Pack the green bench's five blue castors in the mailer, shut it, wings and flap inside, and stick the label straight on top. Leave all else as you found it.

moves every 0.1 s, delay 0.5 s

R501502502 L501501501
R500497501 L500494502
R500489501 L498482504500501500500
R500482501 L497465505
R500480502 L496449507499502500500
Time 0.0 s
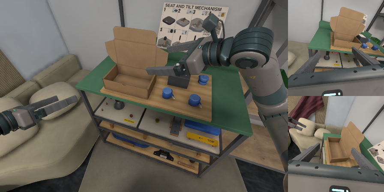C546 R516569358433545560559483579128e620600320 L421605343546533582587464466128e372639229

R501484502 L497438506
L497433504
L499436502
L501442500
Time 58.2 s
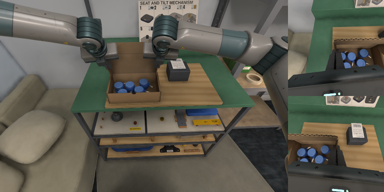C547 R518597387500580560600505493003e598557337 L459597384494580559599495516003e385521316

R499514498500499501500 L500514498
R499510500499499501500
hold
hold
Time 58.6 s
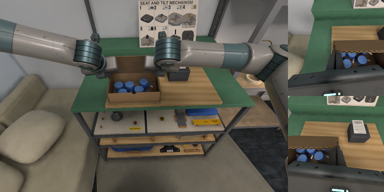C547 R518604382498574567600507495003e601562336 L459604379497574567599492514003e382527316

hold
R498506502499499500517
hold
hold
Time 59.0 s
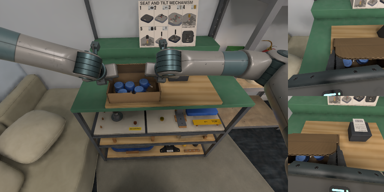C547 R518607380496572569600509496003e602566335 L459607378497572569599491513003e382529317

R499502502499500500500
R499500500
R499492492498500502500
R500483483496499505500 L499505502
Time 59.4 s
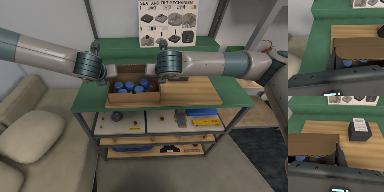C547 R518608380496572569600509496019e603566335 L459608377497572569599491513003e382529317

R502477476493499508500
R504476474491498511500
R507483479489498514500
R509490486487498517500
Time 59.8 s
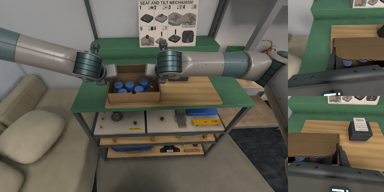C547 R518608380496573568600509496020e603566335 L459608377498572569599491513003e382529317

R511496491486497519500e552504467
R512498494485497520500
R512499495485497520500
R512499496484497520500
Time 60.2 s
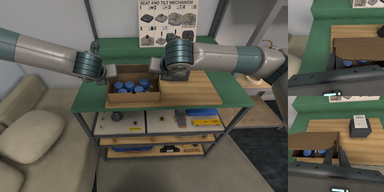C547 R519601372488577563598518497019e607563333 L459608377498573569599491513003e382529316

R512498496484498520500
R510497497485498520500
R506497498485498521500
R503496500485497521503
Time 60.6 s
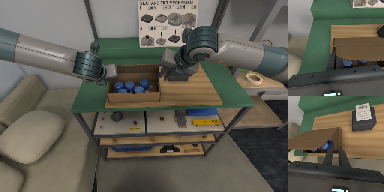C547 R523599369470581550593537495019e620565325 L459608377498572569599491513003e381530316

R499495502485497521500
R497495503485497520500
R495495503484498520500
R494494503484498520500
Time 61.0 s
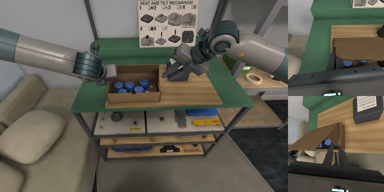C547 R527598367451580535582555489019e631569316 L459608377498572569599491513003e381530316

R494494503484498520500
R495493503485497521503
R495493503485497521500
R495492504485497521500
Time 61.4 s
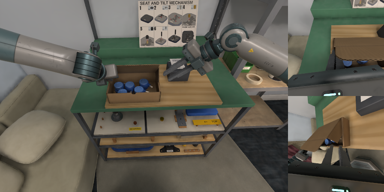C547 R527596367432571520568570481022e636574310 L459608377498572569599491513003e381530316

R495492504485498520500
R496492504485498520500
R496492505485498520500
R497491505484497521503
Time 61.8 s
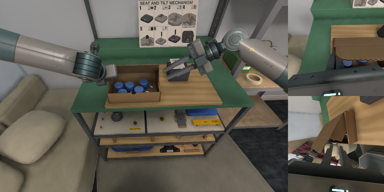C547 R525594367418556506552580469025e637580308 L459608377498572569599491513003e381530316

R496492505484497521500
R497492505485497520500
R497491505485498520500
R498491506485498519500
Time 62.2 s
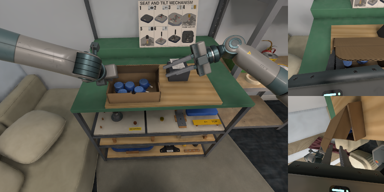C547 R524591368407536496534583456025e635588307 L459608377498572569599491513003e381530316

R499493505487498517500
R498495504490498514500
R493498503493499509500
R486499502
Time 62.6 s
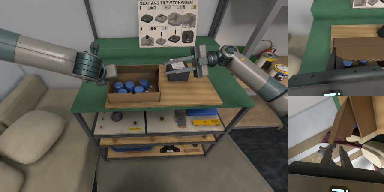C547 R523587369402513488517580443028e631596307 L459608377498572569599491513003e381530316

R480501501
R476501501
R477502501
R479502501500500500497
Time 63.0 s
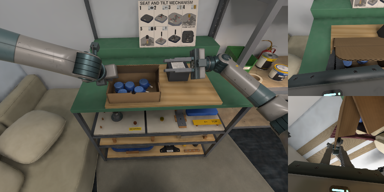C547 R523585370401493486504574433028e626604307 L459608377498572569599491513003e381530316

R484502500
R489502501500500500497
R494502501
R497502502500500500497
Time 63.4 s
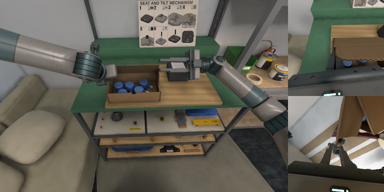C547 R517584370402490486503572431028e623607308 L459608377498572569599491513003e381530316

hold
R499502502500500500497
hold
R499502501500500500497
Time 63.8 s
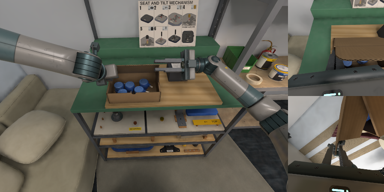C547 R513584370402490486503572431023e621607310 L459608377498572569599491513003e381530316

hold
R499502501500500499497
hold
R499501502500500500497
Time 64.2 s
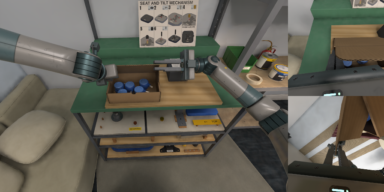C547 R512584370402490486503572431017e620608310 L459608377498572569599491513003e381530316

hold
R499501502500500500497
hold
R498501501 L499505502499500500517
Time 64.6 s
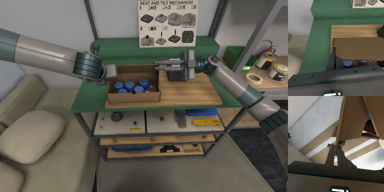C547 R512584370402490486503572431011e620608310 L459608377498572569599491513003e381530316

hold
hold
R498502501500500500507
L499500499
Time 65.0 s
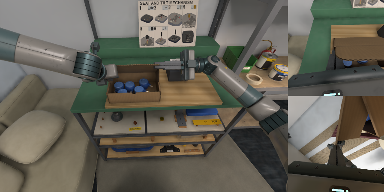C547 R513584370402490485503572431002e620607310 L459608377498573569599491513003e381529316

L499492491500501499500
L498483483500502498500
L496475475499503498500
L491471474498504497500e484476478
L481475481497507495500e470483467
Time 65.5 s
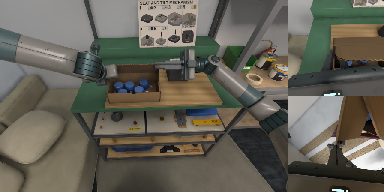C547 R512584370402490486503572431002e620607310 L459609377497573568599491513020e381530316

L470481491496510492500e454493454
L462488500494513490500
L459491507493515489503
L468494517493516488500
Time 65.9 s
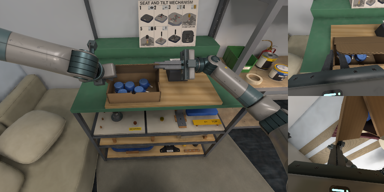C547 R512584370402490486503572431002e620607310 L459604373500573568599490511020e378527314

L480497527494517487514
L494500538494518486500
L502503547494519486522
L506504552493519485500
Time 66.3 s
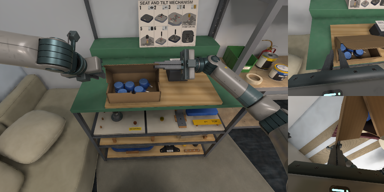C547 R512584370402490486503572431002e620607310 L451596368511576565599484503020e364525300

L509505553493519485522
L514507551493519485500
L520511546494519485517
L530517537494519484500
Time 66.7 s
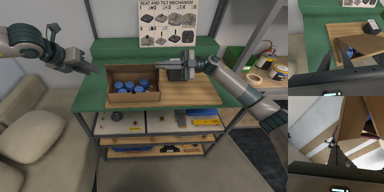C547 R513584370402490486503572431002e621607310 L444595375532577554594470486036e353531289

L540524528494518484508
L549531519493517485500
L555535512494516487500e550536542
L553534506495514489500
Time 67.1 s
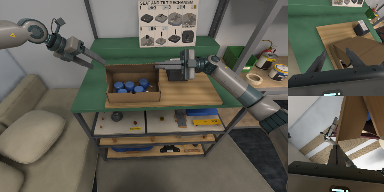C547 R513584370402490486503572431002e621607310 L447596391554575538584454471080e358540298

L546531503496512491497
L533524499497508494500
L522518497499504496500
L511510497
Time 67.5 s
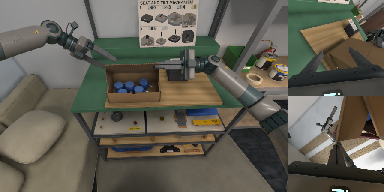C547 R512584370402490486503572431002e621607310 L458602401572566519567438459105e370555313

hold
hold
hold
hold
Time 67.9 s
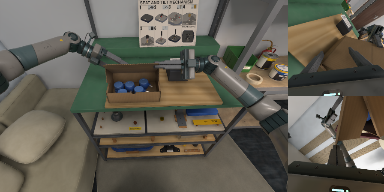C547 R512583370402490486503572431002e621607310 L474612401581559504554429454102e384566322

hold
hold
hold
L498503503
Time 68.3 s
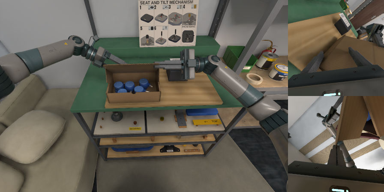C547 R512583370402490486503572431002e621607310 L477614400582557504552428453102e385568322

L497504504
hold
hold
L498503502
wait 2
R499503501502500500500
R499504500504500500500
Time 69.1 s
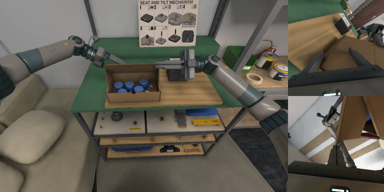C547 R512583370402490486503572431002e621607310 L477614401582557504552428453102e385568323

R499505499511500500500
R499507498518500500500
R499508497523500501500
R499509497525500501500
R499509498526500501500
R499509499527500501500
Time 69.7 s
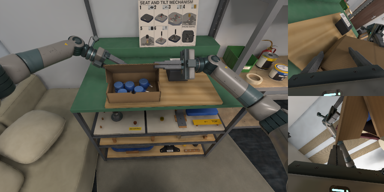C547 R512584370402490486503574432002e620607310 L476614401582557504552429453102e385568322

R499509499527500501500
R499509499527500501500
R499509500527500501500
R499509500527500501500
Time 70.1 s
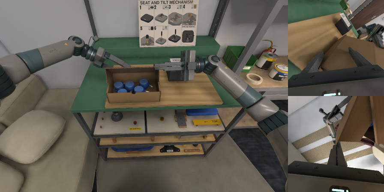C547 R512585368402493484502586450002e620609309 L476614401582557504552429453102e385568323

R499509501527500501500
R499509501527500501500
R499509502527500501500
R499509503526500501500
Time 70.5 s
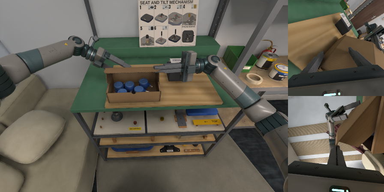C547 R513588367402496482501597476002e618611309 L476614401582557504552428453102e385568322

R499509503526500501500
R499509504526500501500
R498509504527500501500
R498509505527500501500
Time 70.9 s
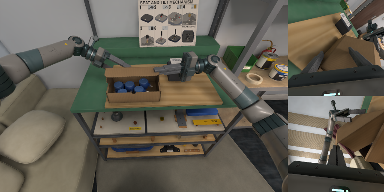C547 R513590367402501481500600505002e616613309 L476614401582557504552429453102e385568322

R498509505527500501500
R498508505525500501500
R499505503515501501500
R499502501502501500500
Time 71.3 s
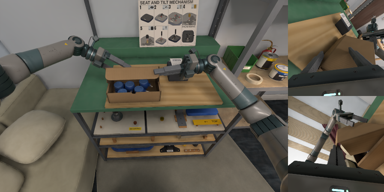C547 R513593368402505482498594533002e615614309 L476614401582557504552429453102e385568322

R499499499490500500500
R499497498481500500500
R499495497477500499500
R499494498475500499500
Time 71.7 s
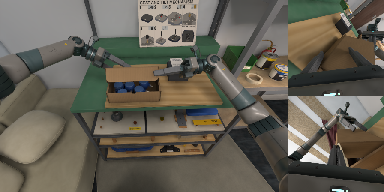C547 R513595369402509484497581559002e613616309 L476614401582557504552429453102e385568322

R499494498474500499500
R499494498474500499500
R499494499475500499500
R499494499477500499528
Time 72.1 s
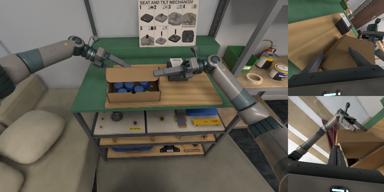C547 R513595369402508484497583555002e614616309 L476614401582557504552429453102e385568322

R499496500483500499500
hold
hold
hold
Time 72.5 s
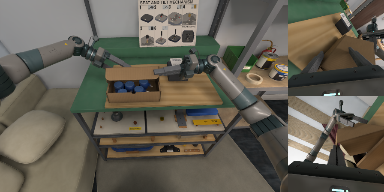C547 R513592368402504482499596529002e615614309 L476614401582557504552428453102e385568322

R504500501496500500500
R509499501493500500500
R517499502491500500500
R522499502492500499500
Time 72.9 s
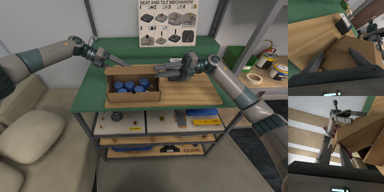C547 R513590367402501482500600509030e616613309 L476614401582557504552428453102e385568322

R523500502
R519501501
R511501501499500500500
hold
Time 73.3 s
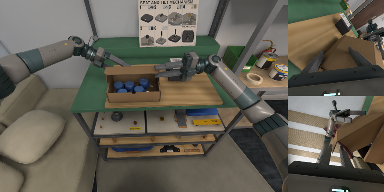C547 R514590367402501482500600505030e617612309 L476614401582557504552428454102e385568322

hold
R500502501
hold
hold
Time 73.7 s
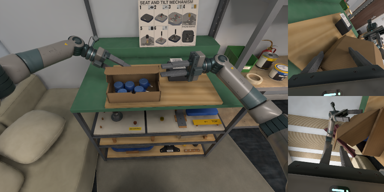C547 R521589367402500482500600498030e621611307 L476614401582557504552428454102e385568322

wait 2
R498502503
R497502504
R497502503
R497502502
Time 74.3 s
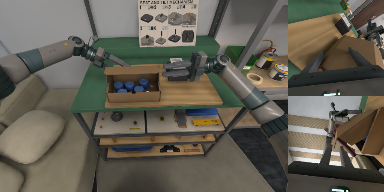C547 R523590367402500482500600498030e622611306 L476614401582557504552428454102e385568322

R498502501
hold
hold
R499498502504500499497
R498494503509500498500
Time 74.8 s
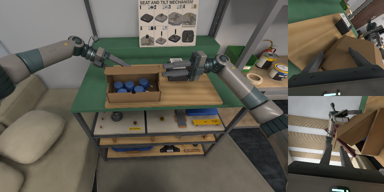C547 R522590368402500482500600498030e621611307 L476614401582557504552428454102e385568322

R498487505514500497497
R498484506518500496500
R498481507521500495497
R497481508523500495500
R495483507523500495497
R492485505523500495500
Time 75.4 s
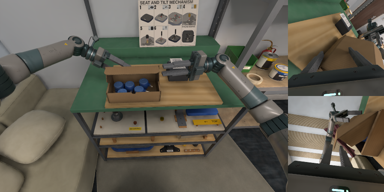C547 R522589368402501482501600501027e621610307 L476614401582557504552428454102e385568322

R487491502523500495497
R482495500523501495500
R478500498523501495497
R476502497523500495500
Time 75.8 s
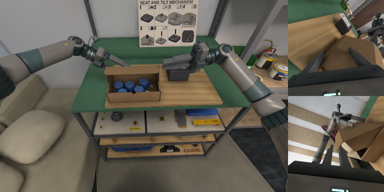C547 R522583370402510483506597523022e621605311 L476614401582557504552428454102e385568322

R476503496523500495497
R475503496523500495500
R475503496523500495497
R475503496523500495500
